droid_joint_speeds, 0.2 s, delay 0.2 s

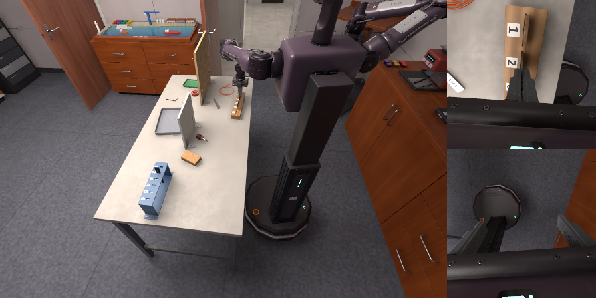R joints 3 130 9 138 -64 34 149, 326 -301 389, 0 0 -100, 0 -100 0, 110. L joints 83 25 -120 58 -58 11 112, 577 236 84, -1 0 -100, -28 -96 0, 1. Torso joints 856. Base. Camera -786 438 1006, 67 -3 -75, -8 -100 -4

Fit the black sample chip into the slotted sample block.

[0.00, 0.00, 0.00, 0.00, 0.00, 0.00, 0.00, 0.00, -0.05, -0.03, -0.01, -0.07, 0.03, 0.00, -0.02, 1.00, 0.000, 0.000, 0.000, 0.00]
